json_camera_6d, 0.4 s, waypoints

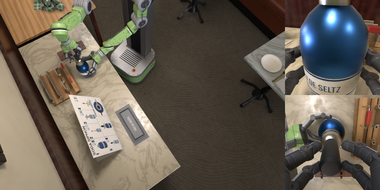R -451 -266 1264, 0 34 94, -83 52 -19, 30, tips 18 -24 147, 18 22 147, -18 22 147, -18 -22 147. L -443 -205 1447, -72 69 -7, -68 -69 24, 82, tips 18 50 147, 18 -49 147, -18 -48 147, -18 50 147. Base. Camera 2180, 0 -34 -94
{"right": {"position": [-0.451, -0.266, 1.264], "rotation": [0.557, 0.781, -0.283, -0.830, 0.524, -0.190], "gripper": 0.030, "thumb": [0.018, -0.024, 0.147], "index": [0.018, 0.022, 0.147], "middle": [-0.018, 0.022, 0.147], "ring": [-0.018, -0.022, 0.147]}, "left": {"position": [-0.443, -0.205, 1.447], "rotation": [-0.122, -0.219, -0.968, -0.682, -0.690, 0.242], "gripper": 0.082, "thumb": [0.018, 0.050, 0.147], "index": [0.018, -0.049, 0.147], "middle": [-0.018, -0.048, 0.147], "ring": [-0.018, 0.050, 0.147]}, "base": [0.000, 0.000, 0.000]}

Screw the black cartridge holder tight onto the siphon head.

{"right": {"position": [-0.451, -0.266, 1.264], "rotation": [0.992, 0.117, -0.045, -0.125, 0.934, -0.336], "gripper": 0.027, "thumb": [0.018, -0.021, 0.146], "index": [0.018, 0.022, 0.147], "middle": [-0.018, 0.022, 0.147], "ring": [-0.018, -0.022, 0.146]}, "left": {"position": [-0.443, -0.205, 1.447], "rotation": [-0.121, -0.218, -0.969, -0.682, -0.691, 0.240], "gripper": 0.067, "thumb": [0.018, 0.029, 0.146], "index": [0.017, -0.014, 0.142], "middle": [-0.019, -0.013, 0.141], "ring": [-0.019, 0.011, 0.141]}, "base": [0.000, 0.000, 0.000]}
